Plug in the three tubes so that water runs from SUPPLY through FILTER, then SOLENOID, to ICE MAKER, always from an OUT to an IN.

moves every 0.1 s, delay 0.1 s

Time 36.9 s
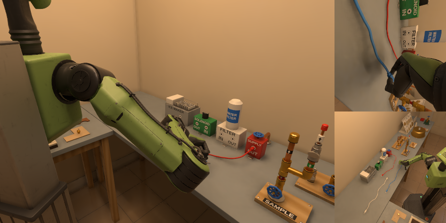C523 R540628413548564440562523575003t518534606i518558608m506545563r490542556e512585352

R511497512484487502500t501509495i502491496
R511498513485487502500t501508496i502493497
R511498513486487502500t501509495i502492496
R511498513486487503500t501511494i501490494
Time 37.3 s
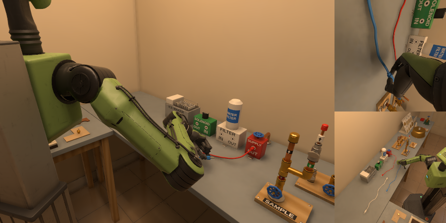C523 R545626418557552437547542577003t518534606i519558608m506545563r490543555e510590358

R512498514485487503500t501512493i501489493
R512498514485486503500t501514493i502487493
R512499514486486503500t502515491i503486492
R512500514487486503500
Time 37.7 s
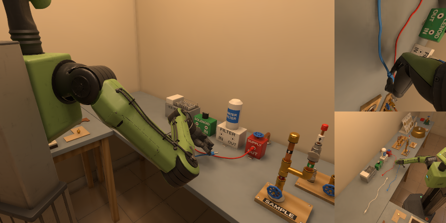C523 R551625424567541438530560574003t518534607i518558608m506545563r490543555e509594365

R513500514487486503500
R513499514487486503500
R513500515487485503500
R513500515487485503500
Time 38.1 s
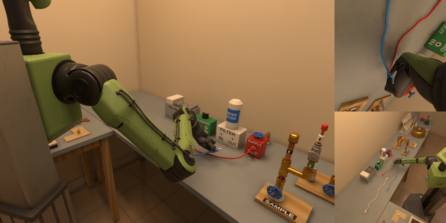C523 R557625430577533446513575565003t519533607i518558608m506545563r490543555e508596372

R513501515487485503500t500514492i502488493
R514501515487485503500t500513493
R514501515487485503500t500511494i502490495
R514502516488485503500t499507496i501494497
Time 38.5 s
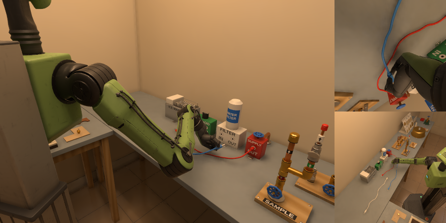C523 R563625437586528457497586550003t518533607i518558608m506545563r490543555e507597379

R514502516488485502500
R515503516488484502500t500507496
R516504517488484502500
R517505518488484503500
